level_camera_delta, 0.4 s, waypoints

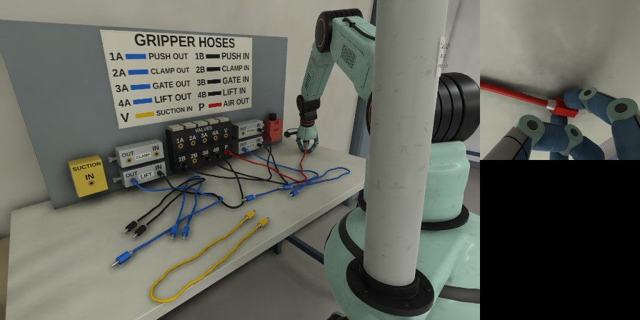R 303 401 1096, 13 94 31, 37 -34 86, 22, tips 0 28 102, 14 5 145, -12 6 145. Base. Camera 413, 0 37 93, 100 1 0

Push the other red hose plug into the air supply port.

R500489500500500500484t500500498i492499497m511497495 B500500500
